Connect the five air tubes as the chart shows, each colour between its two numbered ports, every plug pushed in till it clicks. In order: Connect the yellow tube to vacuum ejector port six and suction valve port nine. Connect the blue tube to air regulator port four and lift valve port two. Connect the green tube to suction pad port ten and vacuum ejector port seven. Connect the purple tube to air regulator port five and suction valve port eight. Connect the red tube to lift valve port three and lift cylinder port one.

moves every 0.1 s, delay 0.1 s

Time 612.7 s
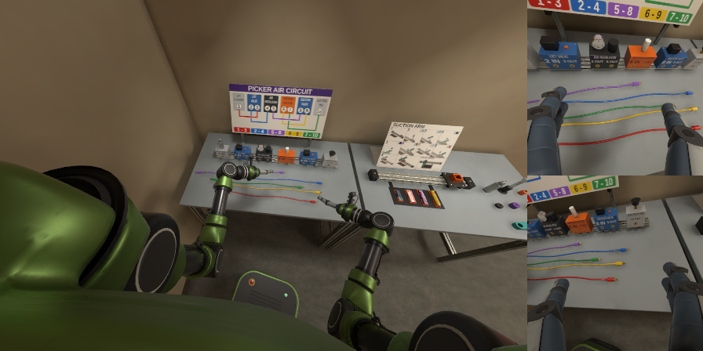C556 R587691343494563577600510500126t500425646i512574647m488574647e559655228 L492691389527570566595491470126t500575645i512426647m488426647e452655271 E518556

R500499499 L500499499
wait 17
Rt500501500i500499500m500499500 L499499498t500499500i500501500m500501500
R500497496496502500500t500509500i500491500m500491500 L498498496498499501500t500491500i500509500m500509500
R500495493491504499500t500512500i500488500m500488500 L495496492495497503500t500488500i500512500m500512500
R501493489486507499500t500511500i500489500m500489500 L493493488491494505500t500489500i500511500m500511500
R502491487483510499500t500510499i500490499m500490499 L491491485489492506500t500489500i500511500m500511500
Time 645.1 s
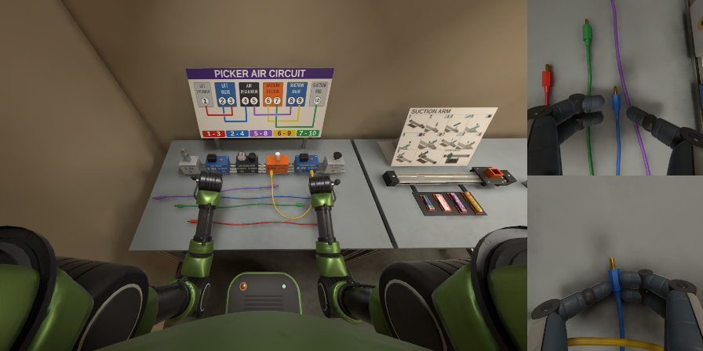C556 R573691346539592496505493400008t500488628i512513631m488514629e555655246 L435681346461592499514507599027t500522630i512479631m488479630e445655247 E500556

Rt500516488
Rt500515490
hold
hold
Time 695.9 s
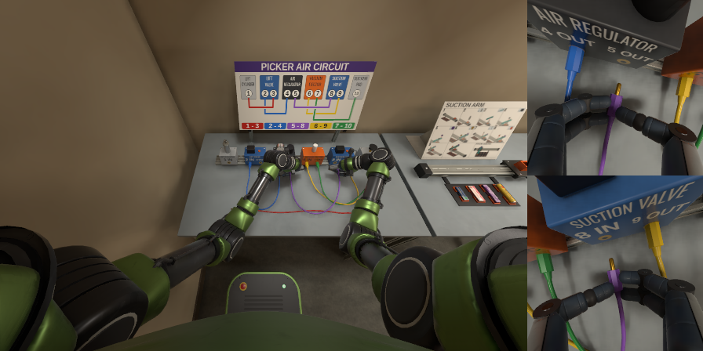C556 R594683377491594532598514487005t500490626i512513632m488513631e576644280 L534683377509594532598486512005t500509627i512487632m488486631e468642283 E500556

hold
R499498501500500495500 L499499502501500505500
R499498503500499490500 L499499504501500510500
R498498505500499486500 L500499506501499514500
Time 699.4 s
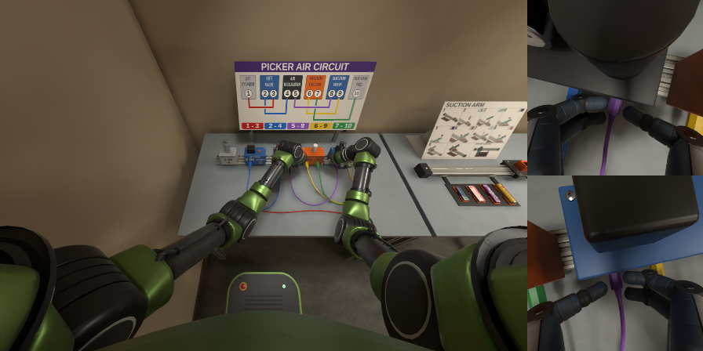C556 R594683387516593532598488488022t500480629i512519630m488520630e572641287 L534683387483593532598513513022t500520629i512481630m488481630e478631294 E500556

Rt500499500 Li500499500m500499500
R499497498 L498497498
R498488492500501500500t500501499 L495487492501499500500t500499500
R497477484500503500500t500501500 L490476484501497500500
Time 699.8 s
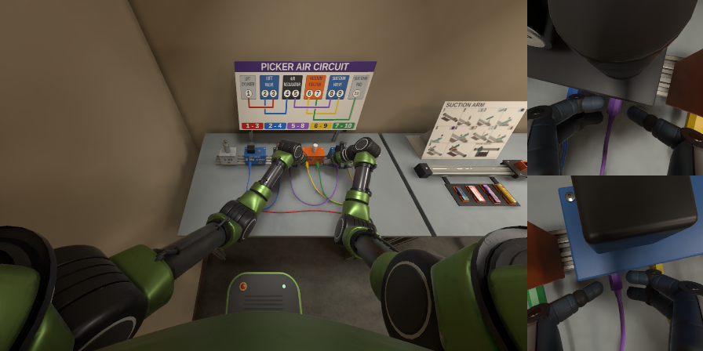C556 R594683386516593532598488488027t500477630i512522631m488521631e572641286 L534683387483593533598513513028t500523630i512478630m488478630e478631294 E500556

R494469472501508500500 L479469473501492500500
R491468462501512500500 L467468465501488499500
R488473457501516500500 L455473460501484500500
R486479456501518500500 L448479458501482500500
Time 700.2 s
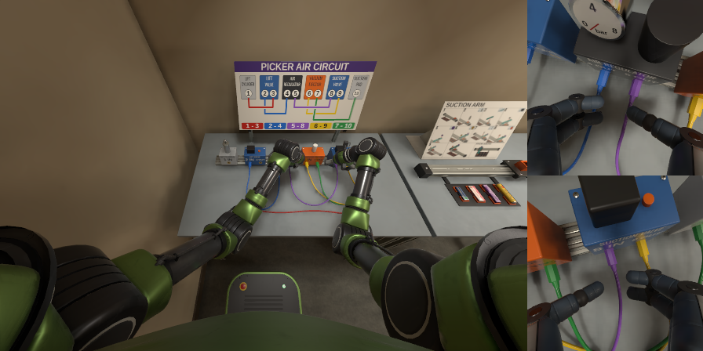C556 R592673377519593531597488478027t500478630i512522631m488521631e570645280 L526673378481593532597512523027t500523630i512478630m488478630e474637287 E500556

R485486457501520500500 L445486459500480500500
R485491457501521500500 L443491460500480500500
R484494458501521500500 L443495461501479501500
R484497458501521500500 L442497461501479501500
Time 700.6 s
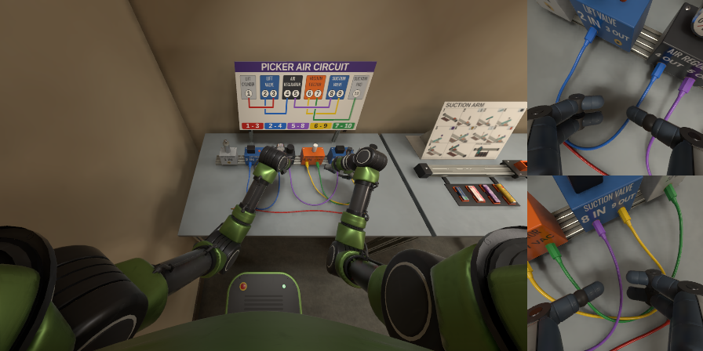C556 R588668363526593527589488456027t500478630i512522631m488521631e564651268 L508668365475593528589511544027t500522630i512478630m488478630e465647275 E500556

R485498458501521500500 L441499461501478501500
R485500459501521500500 L441500462501479501500
R485501459501521500500 L441502462501479501500
R484502459501521500500 L441502463501479501500
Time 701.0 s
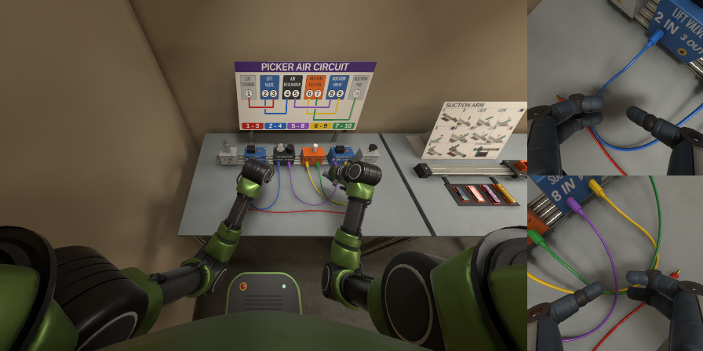C556 R583668349532592521575489435027t500478630i512522631m488521631e558655254 L488668352469592523576510564027t500522630i512478630m488478630e456652262 E500556

R485502459501521500500 L441503462501478500500
R485503460502521500500 L441503462501478500500
R485504460502521500500 L441504462501479501500
R485505460502521499500 L441505463501479501500
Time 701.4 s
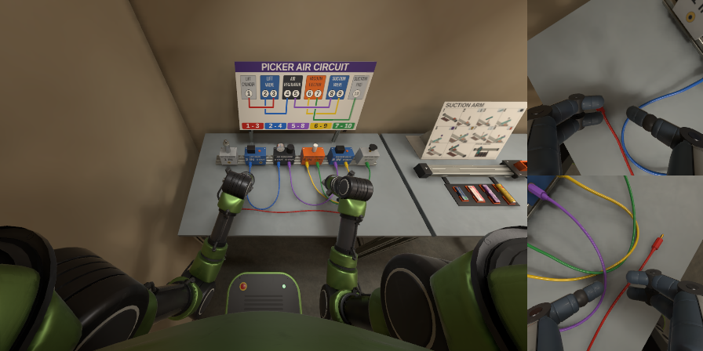C556 R578669335536592515557491418027t500478630i512522631m488521631e554656239 L468669339465592515557509581027t500522630i512478630m488478630e447655248 E500556

R486505459501521499500 L442506463501479501500
R486507460501521500500 L442508463501479501500
R486508460501521500500 L442509463501479501500
R486510461501520500500 L444510464501480501500
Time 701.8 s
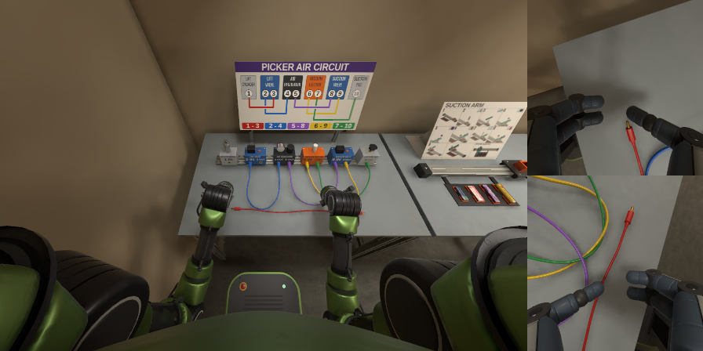C556 R573671322539592507535492406027t500478630i512522631m488521631e554654224 L448671327461592507536508593027t500522630i512478630m488478630e442655234 E500556

R489509467501517500500 L453509469501483500500
R492508475501513500500 L465507476501488501500
R495505486 L480505486500493501500
hold
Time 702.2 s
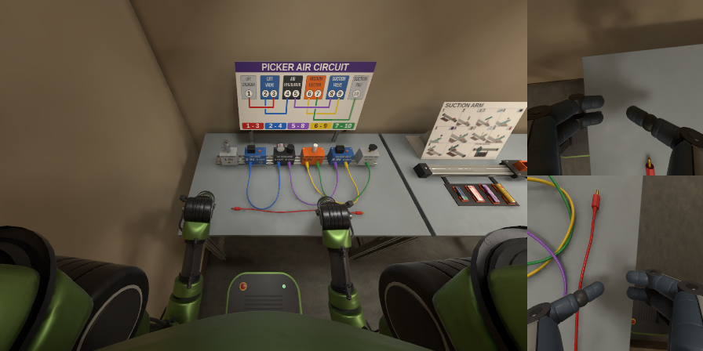C556 R570674311540592500516494401027t500478630i512522631m488521631e557651214 L433674317461592501518506598027t500522630i512478630m488478630e442653221 E500556

hold
L500500500
hold
hold
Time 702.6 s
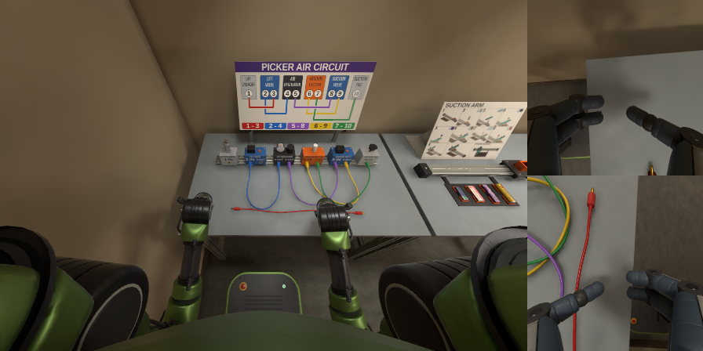C556 R569675310540592500515493401027t500478630i512522631m488521631e558651212 L431674316460592500516507598027t500522630i512478630m488478630e442653219 E500556

hold
R501500499
hold
hold
R500500499
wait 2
B501496500
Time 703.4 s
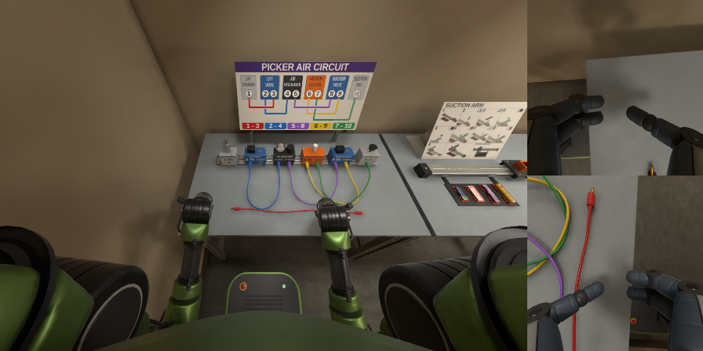C556 R569675310540592500515493401027t500478630i512522631m488521631e557651212 L431674316460592500516507598027t500522630i512478630m488478630e442653219 E500556

B505486500
B511472500
B517458500
B520448499
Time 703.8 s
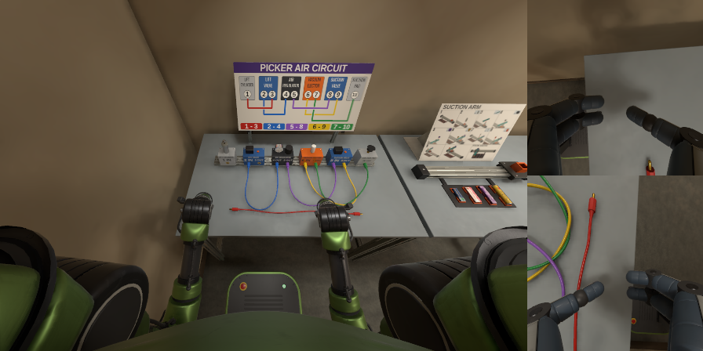C556 R571674310540592500515494401027t500478630i512522631m488521631e560651213 L433675317461592500516507598027t500522630i512478630m488478630e445653220 E500556

B522444499
L502500501 B521445499
B519452500
B514463500
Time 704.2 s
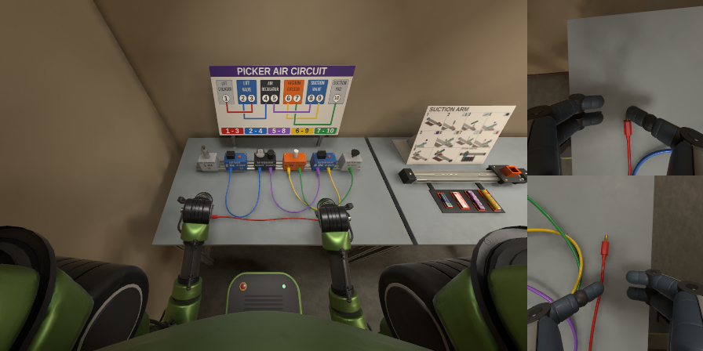C556 R569675310539592500515493401027t500478630i512522631m488521631e556651211 L431674316460592500516507598027t500522630i512478630m488478630e440653219 E500556

B509478500
hold
hold
hold
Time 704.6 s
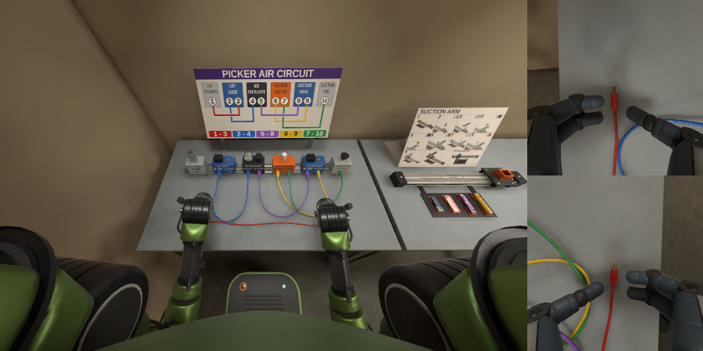C556 R568675310539592500515493401027t500478630i512522631m488521631e556651211 L430674316460592500516507598027t500522630i512478630m488478630e440653218 E500556

hold
hold
hold
hold
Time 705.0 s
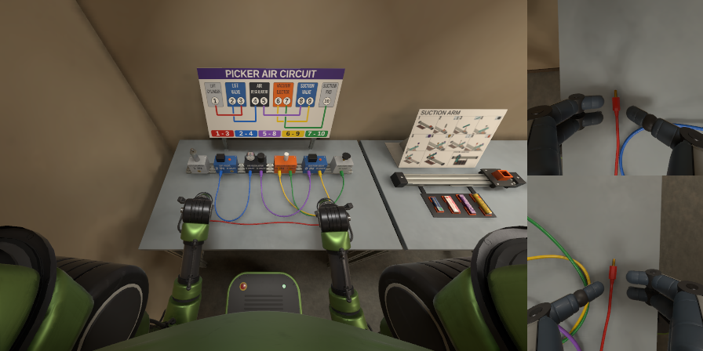C556 R570675310540592500515493401027t500478630i512522631m488521631e558651212 L432675317460592500516507598027t500522630i512478630m488478630e442653219 E500556

hold
hold
R500505499 L500506498
R501513499500501500500 L501513498
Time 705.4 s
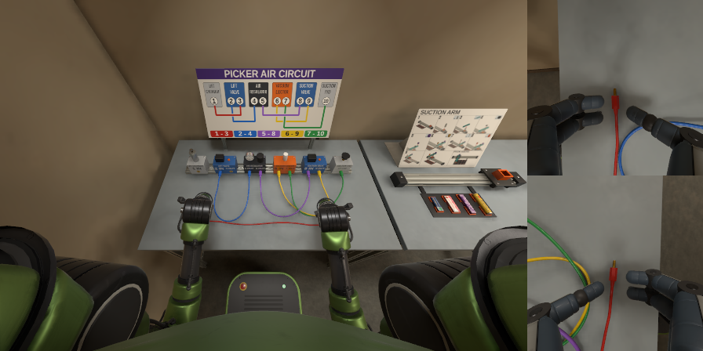C556 R569675310540592500515493401027t500478630i512522631m488521631e557651212 L431675317460592500516507598027t500522630i512478630m488478630e442653219 E500556

R502522499 L501522498500499500500
R501527499500502500500 L501527498
R501530499 L501531498
R500530499 L501531497
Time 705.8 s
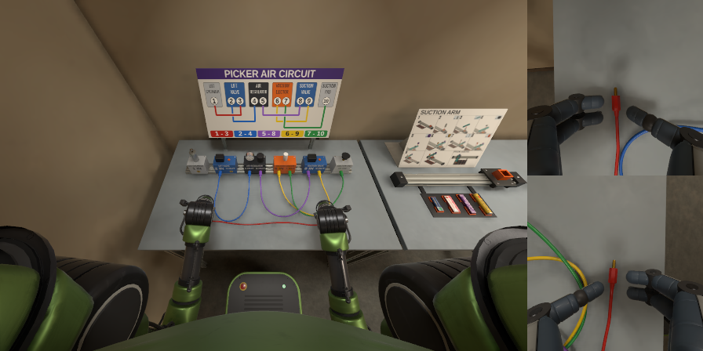C556 R570681310540592499514493401027t500478630i512522631m488521631e557650210 L432681316460592500515507599027t500522630i512478630m488478630e441652217 E500556

R501526499 L501527498
R500519500 L501520499
R500511500
hold
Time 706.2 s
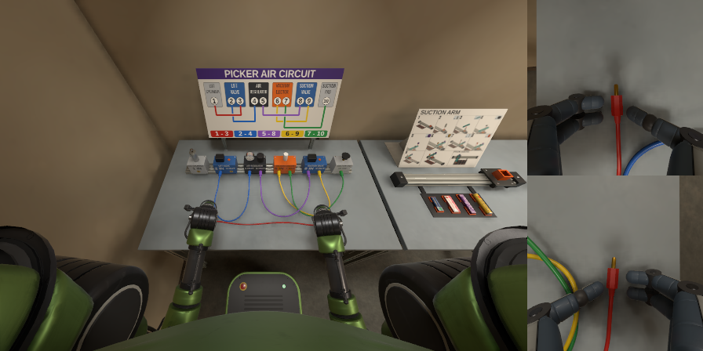C556 R570690310540592498513493401027t500478630i512522631m488521631e558650208 L432690316460592499515507599027t500522630i512478630m488478630e441651214 E500556

L500503499
Lm500500501
hold
Rt500504500i500496500m500496501 Lt500496500i500504500m500503501
Rt500505500i500495500 Li500505500m500504501
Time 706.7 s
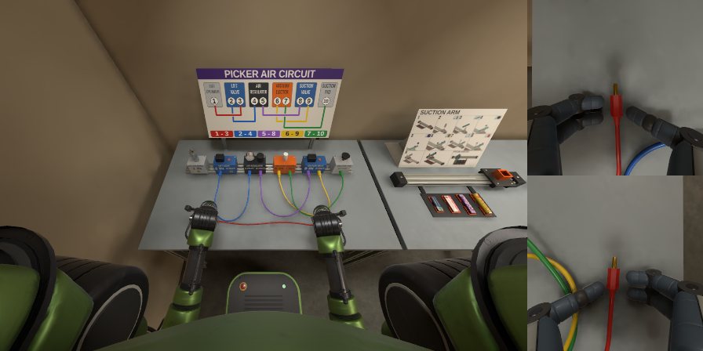C556 R570691310540592499513493401026t500478629i512522631m488521630e558650209 L432691316460592500515506599026t500522629i512478630m488479630e441651214 E500556

Ri500495500m500495501 Lt500496501
Rt500505500i500495500m500496501 Lt500496501i500505500m500504501
Rt500505500i500495500m500496501 Lt500496500i500505500m500504501
Ri500495500m500496501 Lt500495500i500505500m500504501
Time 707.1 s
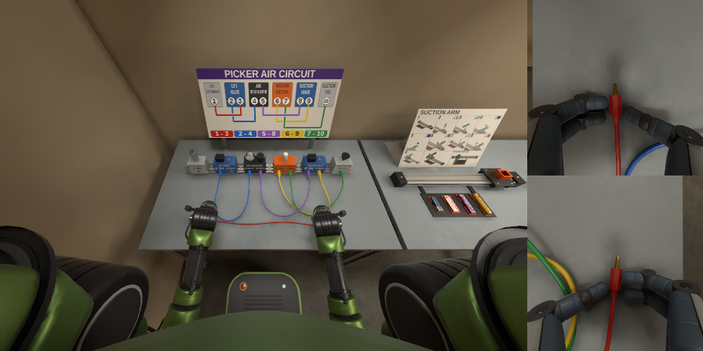C556 R570691310540592499513493401015t500484629i512516631m488516630e558650209 L432691316460592500515507599016t500517629i512484630m488483630e441651215 E500556

Rt500500501i500495499m500496501 Lt500495500i500505500m500504501
Ri500500499m500496501 Lt500501500i500499500m500504501
Rt500498500m500496501 Lm500504501
Rm500496501 Lt500500501i500501499m500499501
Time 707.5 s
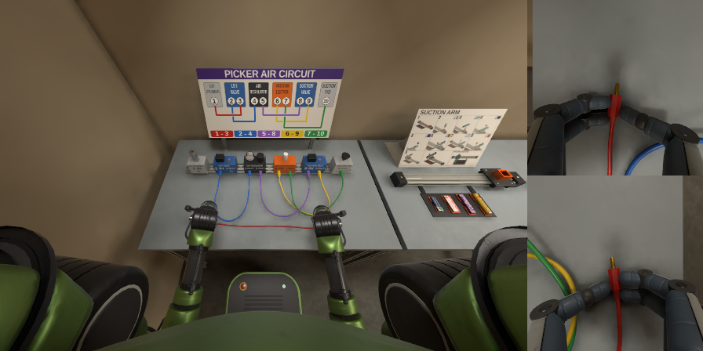C556 R570691310540592499513493401010t500486629i512513631m488512629e558650209 L432691316460592500515507599010t500514629i512486631m488486629e441651214 E500556

Rt500504498i500496499m500499500 Lt500492496i500507497m500503499
Rt500512493i500491496m500495498 Lt500484491i500513494m500508497
Rt500518488i500486493m500491495 Lt500481486i500516491m500513494
Rt500518487i500485491m500488493
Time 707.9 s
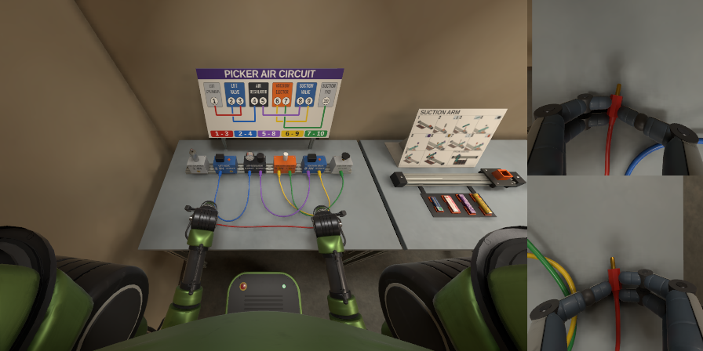C556 R570691310540592499513493401007t500488628i512513631m488511629e558650208 L432691316460592500515507599006t500510627i512487631m488486629e441651214 E500556

Rt500516489i500484491 Lt500485490m500514493
hold
Ri500484490
Rt500514491
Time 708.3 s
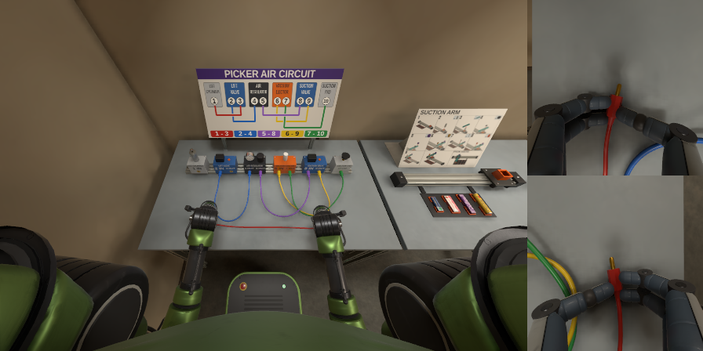C556 R570691310540592499513493401005t500490626i512513631m488511629e558650208 L432691316460592500515507599006t500509626i512487631m488486629e441651214 E500556

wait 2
R500498500 L499499499
R500493500 L499494499
R499481500 L500482500500500500500
R497468500500499500500t500511494i500487492m500490495 L501469500500501500500t500487491i500515491m500513493
R492455501500497500500t500509495i500488493m500491496 L501455502501503499500t500490494i500512493m500510495
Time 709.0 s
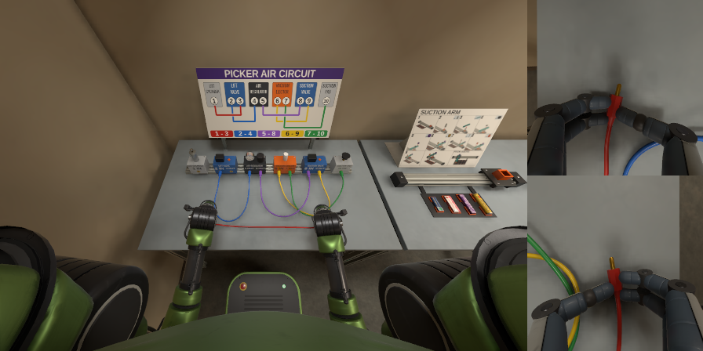C556 R570688310540592499513493401005t500490626i512513631m488512629e558650208 L432688316460592500515507599005t500509626i512487631m488486630e441651214 E500556

R486446503500495501500 L500446503501506498500t500490495
R477443506501491502500t500511494m500490494 L499442506502509497500
R468445509501487503500t500512493i500486492m500488494 L497445508502513496500t500489494i500513493
R458454512501483503500t500514491i500485490m500487492 L495454512502517496500t500488492i500514492m500512494
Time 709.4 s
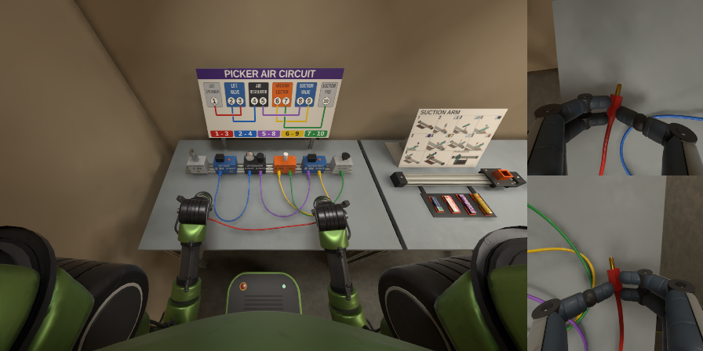C556 R564670312538592503520494402005t500490626i512513631m488512630e559651214 L432670317463593504523505597006t500509626i512487631m488486630e442653219 E500556

R451463515500481503500i500484490m500486492 L493463515502519495500t500490494i500512493m500510495
R445474518501480504500 L492473517502519495500
R442481520501480504500 L491481517503519495500t500489493i500513492m500511494
R440487521502481505500 L490487518503518495500t500490494i500513493
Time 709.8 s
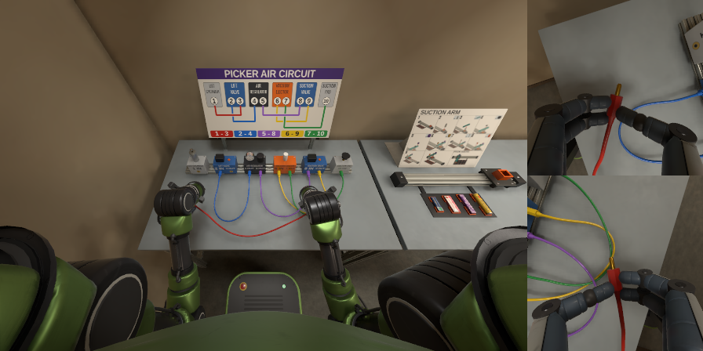C556 R548657317534593512541497409005t500490626i512513631m488512630e559654227 L430658323470594514543500590005t500509626i512487632m488486630e445655228 E500556

R439491521501482504500 L490491517503517495500i500512493m500510495
R438494521501483504500 L490493518502517495500
R438496521501484504500 L490495517502516495500
R438497521502484504500 L490497518502516496500
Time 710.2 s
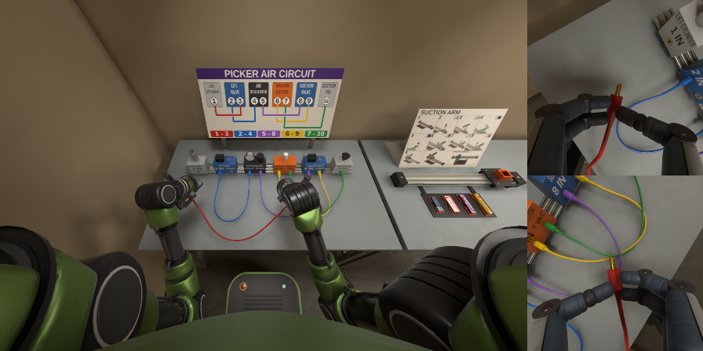C556 R527654325527594519560500420005t500490626i512513631m488512630e556656239 L427655329480595522561495579005t500509626i512487632m488486630e446655236 E500556

R439499521502484504500 L490498517503515496500
R439500521502484504500 L491499518503515496500
R439501521501484504500 L491500518503515495500
R440502522501484504500 L490502519502516495500
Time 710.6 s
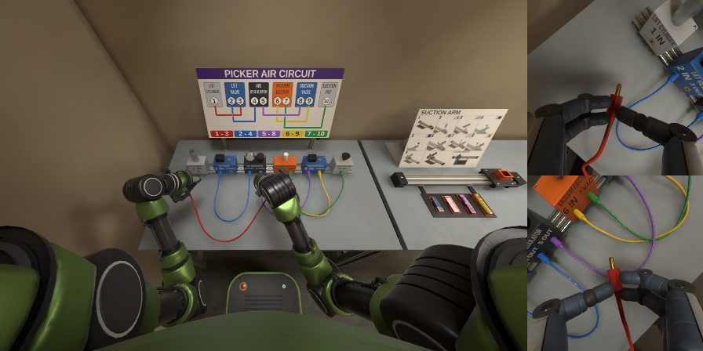C556 R505654333519595526574503432005t500490626i512513631m488512630e549655250 L424654336489595528574489566005t500509626i512487632m488486630e444656244 E500556

R440505523501484504500 L490505519502516495500
R442508524502483505500 L490508521502516496500
R443512526502483505500 L491511522503516496500
R446517527502482505500 L492516524503517496500
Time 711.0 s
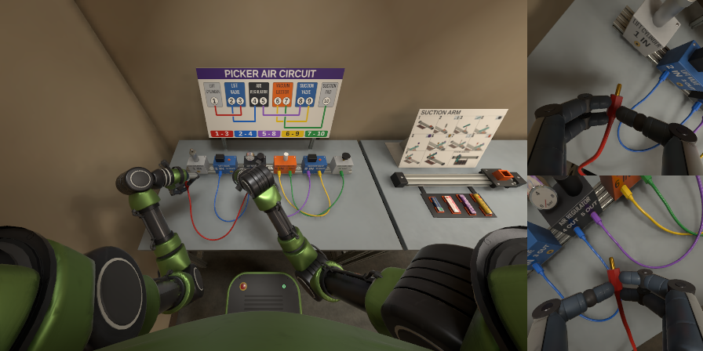C556 R485656341510595529585507448005t500490626i512513631m488512630e540653259 L421656343500595531585484551005t500509626i512487632m488486630e439655252 E500556

R448522529502482504500 L493521526503517495500
R454529531502482504500 L493529528503518495500
R460535533502482505500 L494535529503517495500
R469543533501483505500 L495542530503517496500
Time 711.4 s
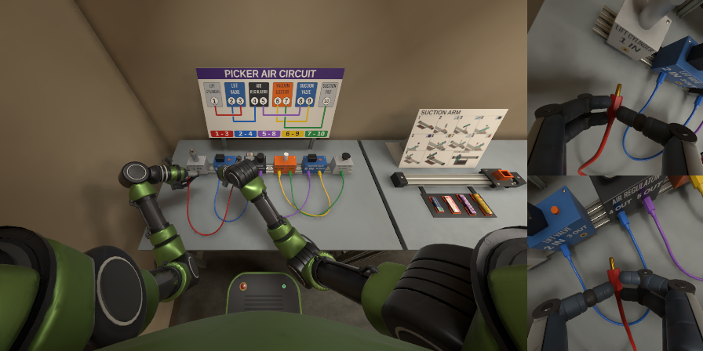C556 R467664351500595532594511467005t500490626i512513631m488512630e534649266 L418664352512594533592477531005t500509626i512487632m488486630e435653259 E500556

R478547532501484505500 L497545529502515496500t500489493i500513492m500511494
R487543526502488504500 L498541524502512497500t500487492i500514491m500512493
R495535519502492503500 L499532518502508498500t500486490i500516490m500514492
R500520510501496502500 L500519509501505499500t500485490
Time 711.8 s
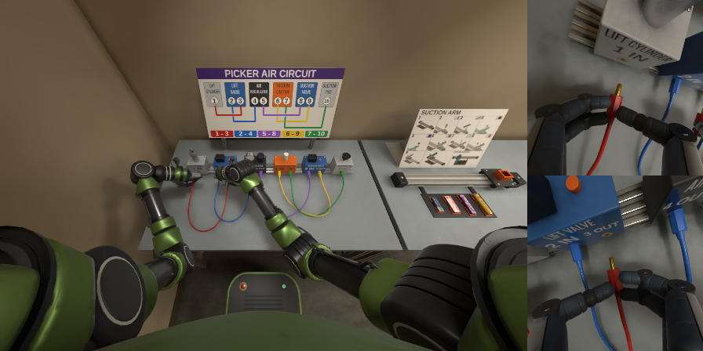C556 R458679361490594532598516484005t500490626i512513631m488512630e532647272 L417679362522592532595472515005t500509626i512487632m488486630e430651266 E500556

R502509504 L501508503i500517490
Rt500512493i500486491m500489493 Lt500486491i500516491
Rt500510495i500488493m500490495 Lt500490494i500513493m500511495
hold
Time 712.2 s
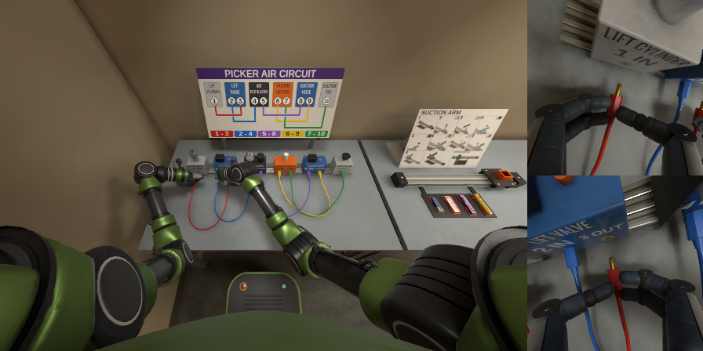C556 R458683363488594532598517487005t500490626i512513631m488512630e532646273 L417683364524592532595471511005t500509626i512487632m488486630e429650269 E500556

hold
hold
R502499499 L502498499
hold
hold
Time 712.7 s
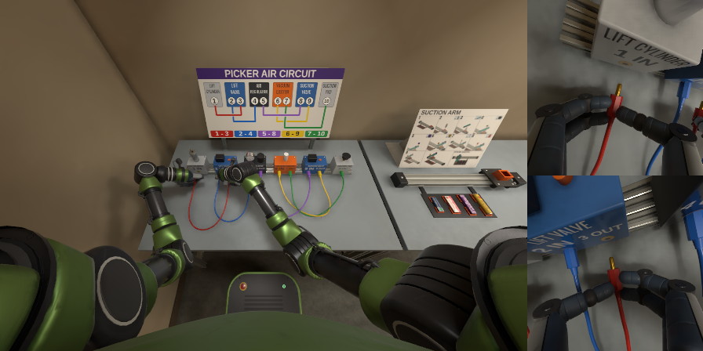C556 R458683363488594532598517487005t500490626i512513632m488512631e532646273 L417683364524592532595471511005t500509627i512487632m488486631e429650269 E500556

hold
hold
R501499506499497500500 L501499507499497500500
R502499512498496500500 L502498513498495500500
R502499515498496500500 L502498517
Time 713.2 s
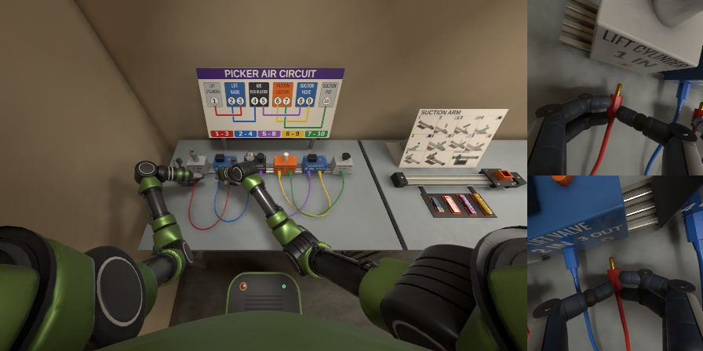C556 R458683365488594531598517488005t500490626i512513632m488512631e532646274 L418683365524592532595471513005t500509627i512487632m488486631e429650269 E500556

R502499514 L502499515
R501499511 L501499512
R500498509 L501498509
R501499509 L501498509
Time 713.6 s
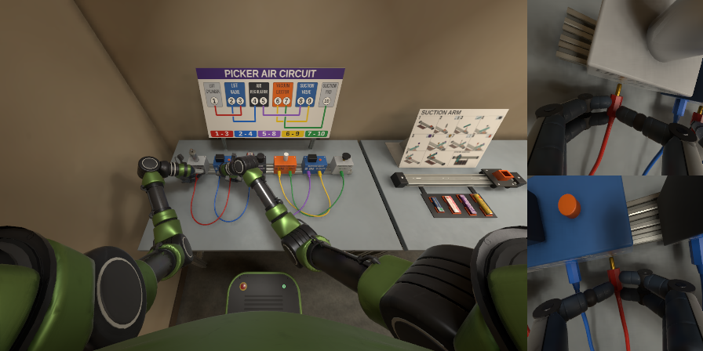C556 R459683369487595530598516490005t500490626i512513632m488512631e530644278 L418683370523592531594471516005t500509627i512487632m488486631e428648273 E500556

R501499510 L501498510
R501498512t500511494i500486492m500489494 L501499511t500489493i500513492m500511494
R501498514t500512492i500485491m500487492 L501499513t500487492i500515491m500513493
R501499513t500514491i500483490m500486492 L500499513t500485490i500516490m500514492
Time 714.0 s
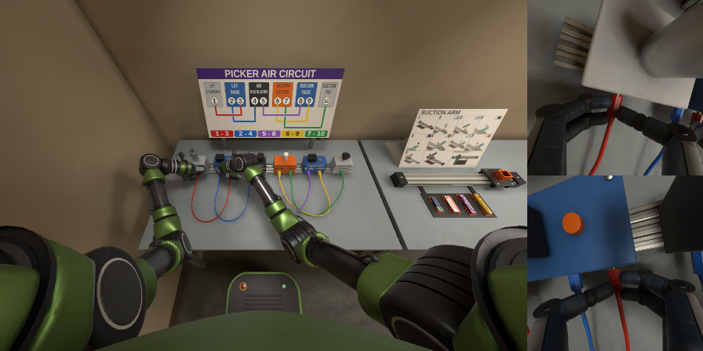C556 R458683373487595529598516490005t500491626i512513632m488512631e529642282 L418683374523592531594471516005t500509627i512487632m488486631e427647277 E500556

R501499514t500515490i500482489m500485491 L500498513t500485489i500517489m500515491
L500499512
L500498508
R501499506 L500498505
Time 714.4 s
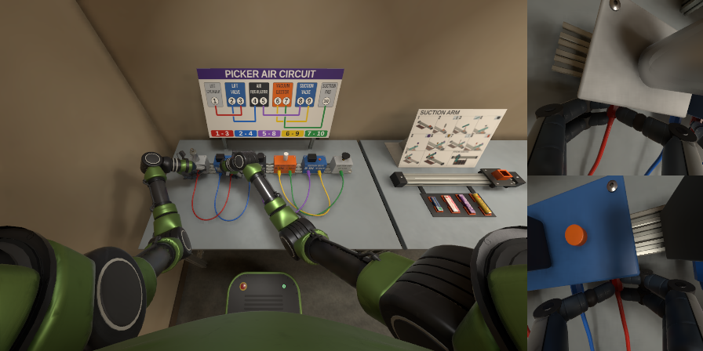C556 R458683375487595529598516490005t500491626i512514632m488512630e528641285 L418683376523592531594471516005t500509626i512487632m488486630e426646280 E500556

R501499502 L500498502
R501499500 L500498499
R501499498 L500498497
R501499498
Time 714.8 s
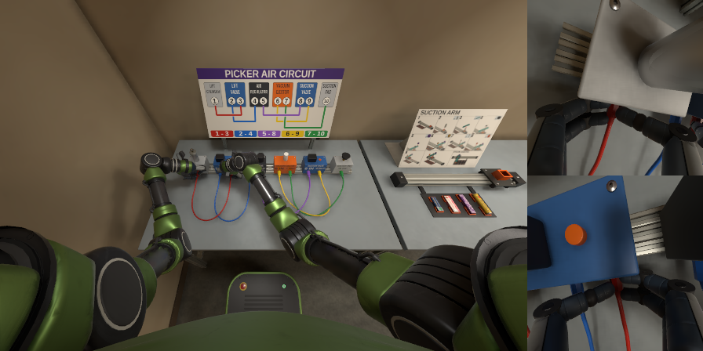C556 R459683374487595530598516490005t500491626i512513632m488512630e529641283 L418683375523592531594471516005t500509626i512487632m488486630e427646278 E500556

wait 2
Rt500514490i500483489 Lt500485490
Rt500508494i500488492m500491494 Lt500491494i500511492m500510494
Rt500497500i500499496m500501498 Lt500503500i500500497m500500498
Rt500488503i500507498m500508500 Lt500512503i500493499m500493500
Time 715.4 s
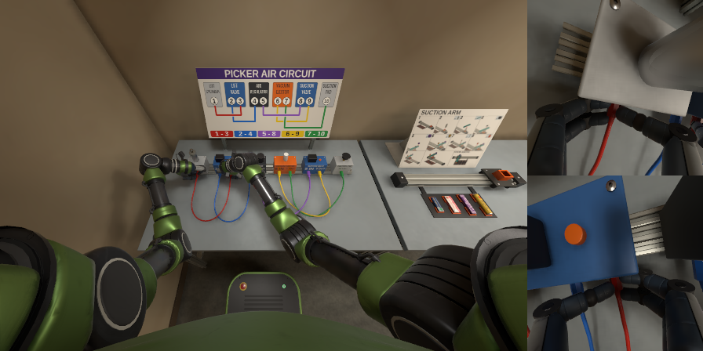C556 R459683373487595530598516490005t500491626i512513632m488512630e529642282 L418683374523592531594471516005t500509626i512487632m488486630e427647276 E500556

Rt500486504i500508499m500509500 Lt500514503i500491499m500492500
Rt500487504i500509500m500509501 L501499498t500513503i500491500m500492501
Rt500495502i500504501m500504501 Lt500505501i500496500m500497500
Rt500499500i500501500m500501500
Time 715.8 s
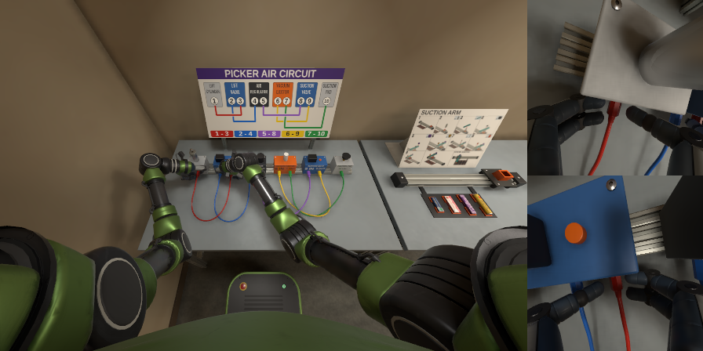C556 R459683373487595530598516490027t500477630i512521630m488521630e529642282 L418682374523592531594471516027t500523629i512479630m488478631e427647276 E500556

R502497498t500501500 L501497498t500499500
R502487493 L502487494t500499500
R503474487t500501500 L502475487
R504460477 L504461477
R507451469 L507452468
